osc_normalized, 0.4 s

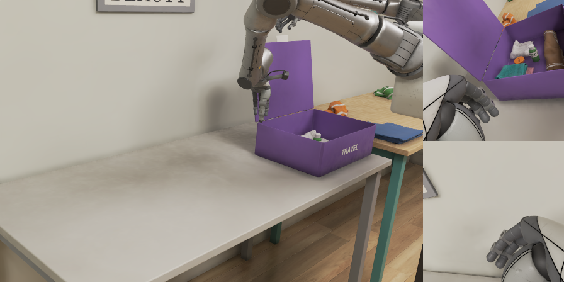R 770 -183 517, -6 75 -66, 99 -1 -10, 43, tips 14 22 134, 25 80 135, 6 81 135, -11 81 132. L 505 254 246, -5 -4 -100, -59 80 -1, 61, tips 12 -12 134, 24 -89 136, 6 -89 135, -11 -90 131. Base. Camera -478 1556 667, 65 -69 -31, -71 -70 7

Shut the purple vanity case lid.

[-0.014, 0.072, -0.221, 0.000, 0.000, 0.000, 0.36, 0.004, 0.045, -0.008, 0.000, -0.031, -0.003, 0.000, -0.015, 0.000, 0.000, -0.032, 0.000, -0.067, 0.349, 0.034, 0.000, 0.006, 0.060, -0.31, -0.003, 0.016, 0.000, 0.000, -0.020, 0.000, 0.000, -0.019, 0.000, 0.000, -0.017, 0.000, 0.000, 0.000, 0.000]
